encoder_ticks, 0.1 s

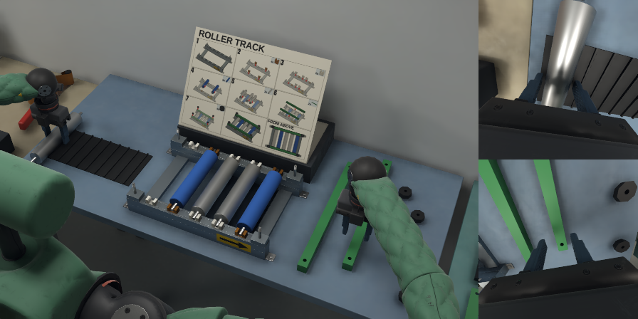R joints 114 78 -116 115 -87 85 -146, 645 -502 86, 0 0 -100, 3 -100 0, 46. L joints 93 75 -99 113 -92 84 -141, 667 474 29, 0 0 -100, 1 -100 0, 56. Torso joints 590. Base. Camera -390 -682 1322, 65 32 -69, 43 -90 -1
3348,2931,725,3355,1059,3019,388,46,3108,2899,921,3337,1004,3002,446,56,590,0,0,2048

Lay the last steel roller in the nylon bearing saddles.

3348,2931,725,3355,1059,3018,388,46,3107,2898,922,3336,1004,3002,447,34,590,0,0,2048
